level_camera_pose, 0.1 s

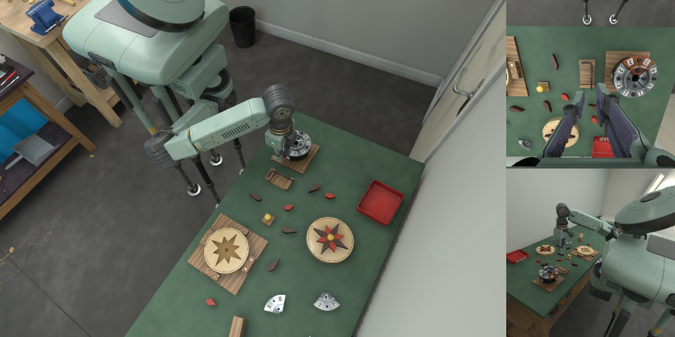R 4 817 495, 0 100 0, 54 0 84, 20. Base. Camera 996, -9 87 48, 99 11 0
R501704374500600500554500584020 B500500500

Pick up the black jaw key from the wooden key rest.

R501712374
